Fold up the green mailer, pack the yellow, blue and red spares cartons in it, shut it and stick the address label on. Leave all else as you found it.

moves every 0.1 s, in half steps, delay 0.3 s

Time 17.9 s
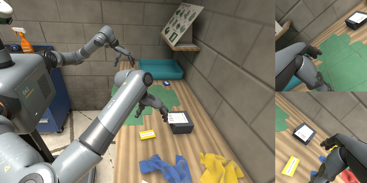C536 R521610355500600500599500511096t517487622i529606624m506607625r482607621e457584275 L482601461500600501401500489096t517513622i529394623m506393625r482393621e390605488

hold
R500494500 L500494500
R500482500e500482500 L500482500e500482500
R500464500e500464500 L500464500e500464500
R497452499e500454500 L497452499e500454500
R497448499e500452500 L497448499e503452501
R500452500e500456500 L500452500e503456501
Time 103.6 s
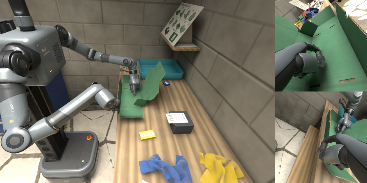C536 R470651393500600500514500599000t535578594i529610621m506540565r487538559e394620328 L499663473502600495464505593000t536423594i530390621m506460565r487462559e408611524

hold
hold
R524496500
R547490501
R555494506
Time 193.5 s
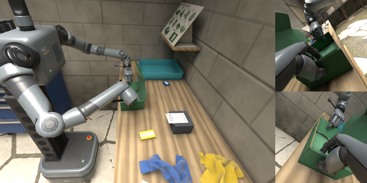C536 R492651416501599516497485599000t515537623i524555623m506546562r486543557e424609335 L487651476510594467476535591000t516459623i525432624m506453565r487458557e396603538

Rt506525489i499483491 L506536493517502508500
L504538494517502510500
L505538491517500510500
L504540494517500508500
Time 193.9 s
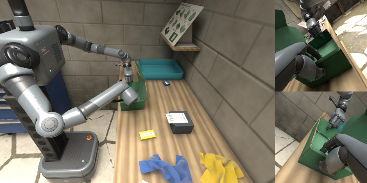C536 R492651416501599515497485599000t515536623i524556623m506546562r486543557e424609335 L488651476508597476475526593000t517459623i525434624m506454563r486457557e398600539

L504538494515500509500
L504538494513500510500
hold
hold
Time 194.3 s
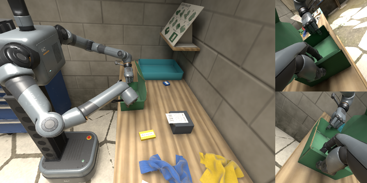C536 R492651416501599515497485599000t515536623i524556623m506546562r486543557e424609335 L488651476505599488475513596000t517459623i525437623m506454562r486457557e402597539

hold
L504528498493500503500
L503518501485500500500
L503516501477502497500
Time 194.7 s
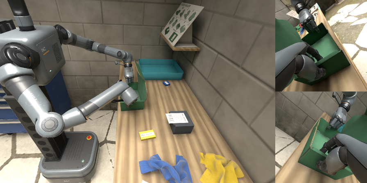C536 R492651416501599515497485599000t515536623i524556623m506546562r486543557e424609335 L488651476504600493474508596000t516459623i525438623m506455561r486457557e403596539

L503516501472502495500
L503514501469500494500
L504514500470500496500
L504516500481500497500
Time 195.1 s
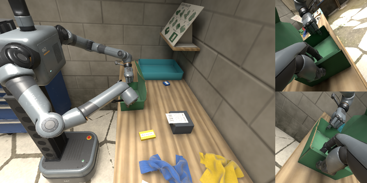C536 R492651416501599516497484599000t515536623i524556623m506546562r486543557e423609335 L488651476506598483475518595000t516459623i525438623m506454563r486457557e400598540

L503516497t504477490
L505518496499500503500
L504520494
L504524494
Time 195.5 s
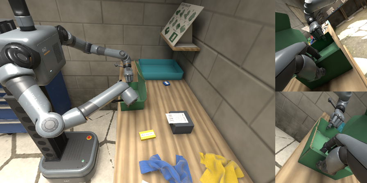C536 R492651416501599516497485599000t516536623i524556623m506546562r486543557e423609335 L488651476510593465476536590000t516458622i525436624m506454564r486457557e396602538

L504526494502502504500
L504528494507502506500
L504530494510500507500
L504532494512500508500e513492499
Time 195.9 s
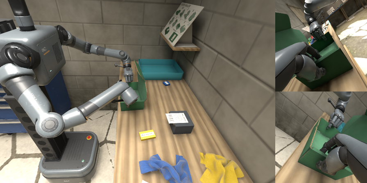C536 R492651416501599515497485599000t516536623i524556623m506546562r486543557e424609335 L488651476511593466476536590000t516458622i525436624m506454564r486457557e396603538

L505534491515500509500
L505536491517500510500
L505536491518500512500
R500518500 L505536491513500510500
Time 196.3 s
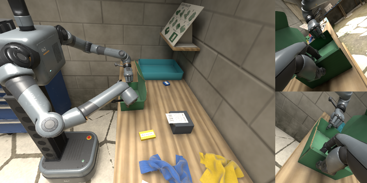C536 R492651416501599515497485599000t516536623i524556623m506546562r486543557e424609335 L488651476510596472476529592000t517457622i525437624m506454563r486457557e398600539

hold
hold
Rt505524490i499484492 L504538494501502508500i499515494
Rt505523491i499485493 L504540494503502507500t503480491i499513494
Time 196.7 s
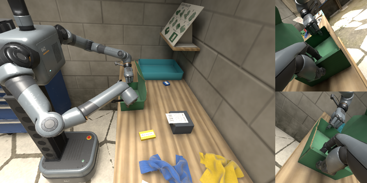C536 R492651416501599515497485599000t515536623i524556623m506546562r486543557e424609335 L488651476507598483475518595000t517458622i525439623m506454561r486457557e400597540

Rt505522492i499486494 L505540496503500507500t503481492i499512495
Rt505521492 L505542496506500508500
Ri499487494 L505542496509500509500t503482493i499511496
Rt505520492 L505542496509500509500t503483493
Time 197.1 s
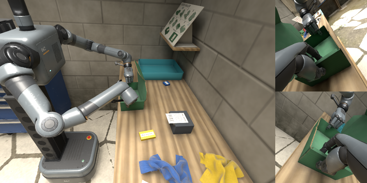C536 R492651416501599515497485599000t515536623i524556623m506546562r486543557e424609335 L488651476507599484476517596000t517458622i525439623m506455561r486457557e401597540

L505542496511500510500
L505542496514500511500
hold
Rt504519493i499487495
